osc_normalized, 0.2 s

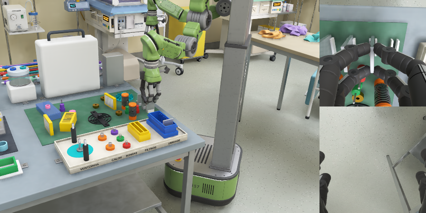R 443 -194 117, 0 0 -100, 1 100 0, 126, tips 18 -74 147, 18 74 147, -18 74 147, -18 -74 147. L 173 583 58, 0 0 -100, -76 65 0, 0, tips 19 7 147, 18 -10 147, -18 -9 146, -18 8 146. Base. Camera -262 1825 650, 27 -86 -43, -95 -31 3

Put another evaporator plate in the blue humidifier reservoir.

[0.000, 0.000, 0.000, 0.000, 0.000, 0.000, -1.00, 0.000, 0.000, 0.000, 0.000, 0.000, 0.000, 0.000, 0.000, 0.000, 0.000, 0.000, 0.000, 0.001, -0.001, 0.018, 0.000, 0.000, 0.000, 1.00, 0.000, -0.034, -0.025, 0.000, 0.054, -0.050, 0.000, 0.055, -0.050, 0.000, -0.055, -0.049, 0.000, 0.000, 0.000]
